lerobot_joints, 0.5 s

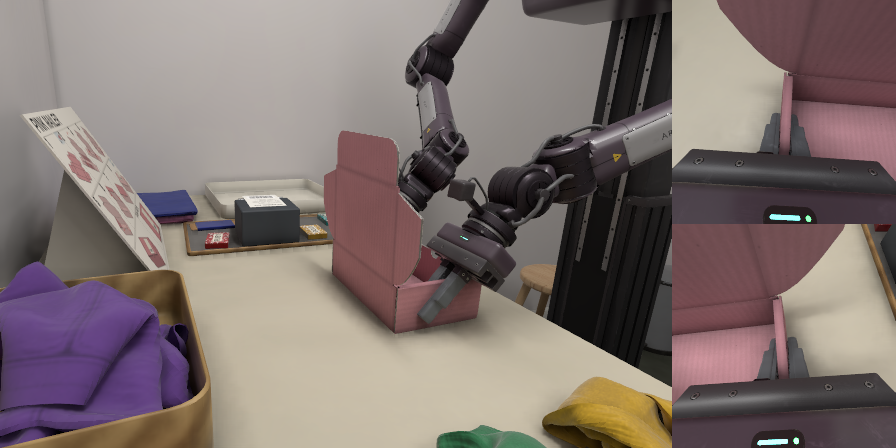R joints 18 25 -81 77 31 -46 61, 450 -88 28, 67 -3 -74, -5 -100 -1, 10. L joints -13 5 -25 81 18 -26 9, 456 122 28, 67 -2 -74, -3 -100 0, 9. Torso joints 917. Base. Camera 788 549 290, -40 -87 -27, -91 41 4
{"right_j1.pos": 17.5, "right_j2.pos": 25.2, "right_j3.pos": -81.2, "right_j4.pos": 77.0, "right_j5.pos": 30.9, "right_j6.pos": -45.8, "right_j7.pos": 61.3, "right_grip.pos": 9, "left_j1.pos": -13.1, "left_j2.pos": 5.1, "left_j3.pos": -24.6, "left_j4.pos": 80.8, "left_j5.pos": 17.9, "left_j6.pos": -26.0, "left_j7.pos": 9.2, "left_grip.pos": 8, "t1.pos": 916.9, "forward.pos": 0.0, "left.pos": 0.0, "turn_left.pos": 0.0}

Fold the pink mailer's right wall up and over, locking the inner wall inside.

{"right_j1.pos": 17.4, "right_j2.pos": 25.3, "right_j3.pos": -81.0, "right_j4.pos": 77.4, "right_j5.pos": 31.1, "right_j6.pos": -46.1, "right_j7.pos": 61.0, "right_grip.pos": 6, "left_j1.pos": -13.4, "left_j2.pos": 5.3, "left_j3.pos": -24.6, "left_j4.pos": 81.2, "left_j5.pos": 18.0, "left_j6.pos": -26.0, "left_j7.pos": 9.2, "left_grip.pos": 4, "t1.pos": 916.3, "forward.pos": 0.0, "left.pos": 0.1, "turn_left.pos": 0.0}
